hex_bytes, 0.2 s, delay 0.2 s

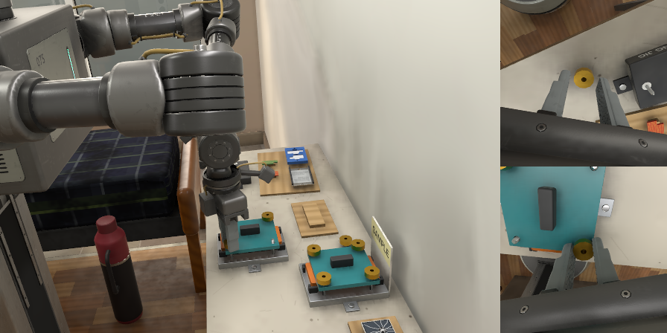R -82 535 767, 0 100 0, 42 0 -91, 23. L -110 562 1037, 0 100 0, 52 0 86, 34. Camera 592, -4 44 90, 100 8 0

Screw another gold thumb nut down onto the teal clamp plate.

800800800800800800FFE800800800800800800B0D
